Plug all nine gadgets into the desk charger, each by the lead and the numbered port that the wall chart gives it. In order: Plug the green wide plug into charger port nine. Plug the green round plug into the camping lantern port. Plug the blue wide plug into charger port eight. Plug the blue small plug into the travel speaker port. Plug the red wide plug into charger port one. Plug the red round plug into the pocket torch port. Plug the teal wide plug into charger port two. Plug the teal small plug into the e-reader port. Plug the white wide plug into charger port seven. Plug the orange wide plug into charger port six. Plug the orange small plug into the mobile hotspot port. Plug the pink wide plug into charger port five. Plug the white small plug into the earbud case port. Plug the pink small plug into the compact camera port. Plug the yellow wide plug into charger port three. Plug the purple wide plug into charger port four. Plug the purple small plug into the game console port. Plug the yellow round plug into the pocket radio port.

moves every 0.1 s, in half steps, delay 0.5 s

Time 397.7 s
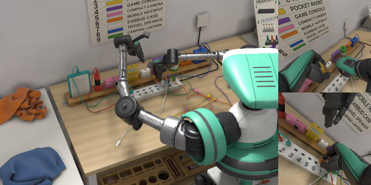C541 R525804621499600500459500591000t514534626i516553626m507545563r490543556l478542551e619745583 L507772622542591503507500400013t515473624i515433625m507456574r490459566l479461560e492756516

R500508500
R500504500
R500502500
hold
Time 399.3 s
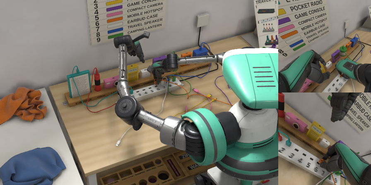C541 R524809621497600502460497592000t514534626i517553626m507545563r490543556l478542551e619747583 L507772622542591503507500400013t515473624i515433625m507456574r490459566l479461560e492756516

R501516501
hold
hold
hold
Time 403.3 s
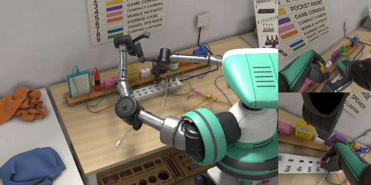C541 R524808622496599488496512599000t511532626i517549625m507545563r490543556l478542551e608749576 L507772622542591503507500400013t515473624i515433625m507456574r490459566l479461560e492756516

R500508500499504499500i502486495
R500508500499504499500
R500508500500504500500
R500508500
R500510500500502500500i494491496
R501510499500502500500
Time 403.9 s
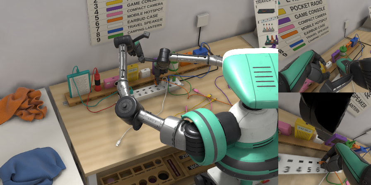C541 R524809622497599488498512599000t510532626i517549625m507545563r490543556l478542551e607750576 L507772622542591503507500400013t515473624i515433625m507456574r490459566l479461560e492756516

hold
R500502500i499493497
Rt506504499
hold
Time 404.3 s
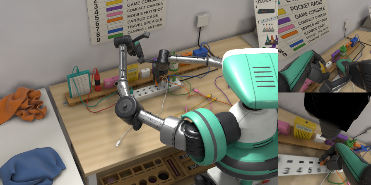C541 R524811622497599487500513599000t508548622i525545624m507545563r490543556l478542551e606751575 L507772622542591503507500400013t515473624i515433625m507456574r490459566l479461560e492756516

hold
Ri497496498
hold
Ri498495497
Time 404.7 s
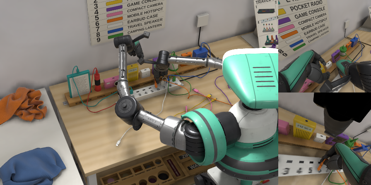C541 R524812622497599487501513599000t510549622i522542623m507545563r490543556l478542551e606752574 L507772622542591503507500400013t515473624i515433625m507456574r490459566l479461560e492756516

Ri499493497
hold
hold
R499496499i497496498
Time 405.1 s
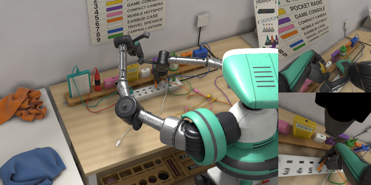C541 R524812622497599487501513599000t511549622i521542623m507545563r490543556l478542551e606752574 L507772622542591503507500400013t515473624i515433625m507456574r490459566l479461560e492756516

R499492499t505503499i497497498
R500488500500498500500
R501488499500496500500t508503499
R501486499500494500500
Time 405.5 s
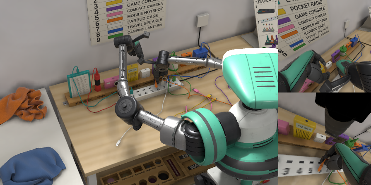C541 R524812622497599487501513599000t511549622i522541622m507545563r490543556l478542551e606752574 L507772622542591503507500400013t515473624i515433625m507456574r490459566l479461560e492756516

R500484500t508503500
R500488500500496500500i500498499
R500494500
R500498500500500500500
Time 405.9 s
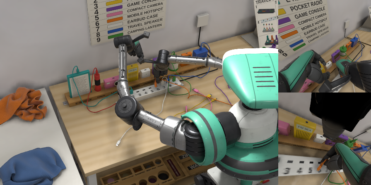C541 R524811622497599487500513599000t507548622i518541622m507545563r490543556l478542551e606751574 L507772622542591503507500400013t515473624i515433625m507456574r490459566l479461560e492756516

hold
hold
hold
hold
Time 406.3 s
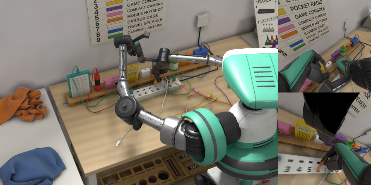C541 R524809622497599487497513599000t507547622i518541622m507545563r490543556l478542551e607750575 L507772622542591503507500400013t515473624i515433625m507456574r490459566l479461560e492756516

R501492499 L493498493500498503500
R501486499 L485498484500496506500
R503476492 L473498474498492510500
R508470479503500500500 L460498463495490513500
R519470458507502499500 L451498453495488515500
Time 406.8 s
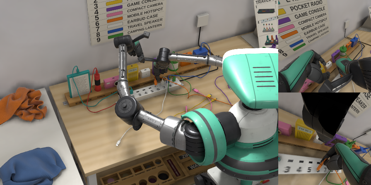C541 R524808622497599487497513599000t507548622i518541622m507545563r490543556l478542551e607750575 L507772622542591503507500400013t515473624i515433625m507456574r490459566l479461560e492756516

R529476437509504497500 L444498446495486518500
R536488418511504498500 L441498443495484521500
R542502410513504496500 L440496444495484521500e474486445
R542518422512504495500 L440498444494484520500
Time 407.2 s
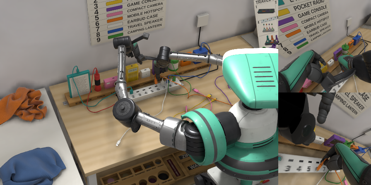C541 R524805621497599488497512599000t507548622i518541622m507545563r490543556l478542551e608749576 L503772618537593504511500401013t515473624i515433625m507456574r490459566l479461560e490756513

R539532442507504496500 L440496444494484520500
R534548466e519514509 L440498444494484520500
R529556484501502499500e518518508 L440498447495484518500
R527556497e514520506 L447500451495486518500
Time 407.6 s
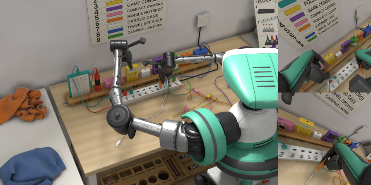C541 R530801608498600495499505600000t507548622i518541622m507545563r490543556l478542551e616745581 L491772608525597504521499402013t515473624i515433625m507456574r490459566l479461560e485756503

R521548499 L455500457495488515500
R514534501 L467498468497492511500
R510524499 L478498479498494507500
L489498491498498504500
